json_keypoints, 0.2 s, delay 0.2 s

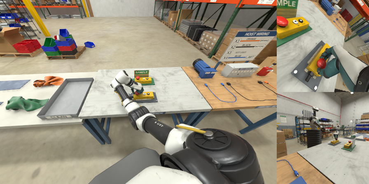R 554 -315 74, 0 0 -100, -28 -96 0, 33, tips 16 22 124, 24 69 126, 6 70 125, -10 43 56, -22 42 51. Base. Head -30 45. Camera 66 -44 648, 61 -35 -71, -50 -87 0
{"arm": {"points": [553.7, -314.1, 194.2, 561.2, -289.2, 74.1, 546.4, -340.1, 74.3], "thumb": [16.0, 21.6, 124.1], "index": [24.0, 69.3, 126.0], "middle": [5.6, 70.0, 125.2], "ring": [-10.4, 42.8, 56.0], "little": [-22.1, 41.8, 50.8]}, "base": [0.0, 0.0, 0.000], "head": [-0.524, 0.786]}

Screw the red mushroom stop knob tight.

{"arm": {"points": [553.7, -313.5, 194.5, 559.1, -287.8, 74.4, 547.7, -339.9, 74.5], "thumb": [16.0, 20.5, 123.8], "index": [23.6, 70.3, 125.9], "middle": [5.6, 71.4, 125.2], "ring": [-10.5, 43.4, 56.0], "little": [-21.5, 41.8, 51.5]}, "base": [0.2, 0.1, 0.000], "head": [-0.521, 0.786]}
